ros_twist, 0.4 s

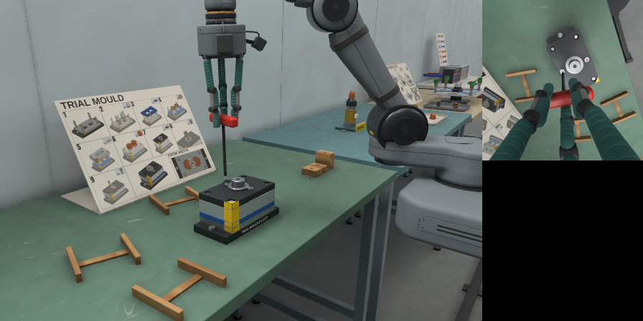R 505 283 239, -2 -2 -100, -96 -29 2, 29. Base. Camera -65 922 411, 60 -74 -30, -77 -63 -1

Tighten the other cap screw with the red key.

twist: {linear: {x: -0.001, y: -0.005, z: -0.025}, angular: {x: -0.01, y: 0.00, z: -0.02}}
gripper: {position: 0.020}
cmd_vel: {linear: {x: 0.000, y: 0.000}, angular: {z: 0.000}}
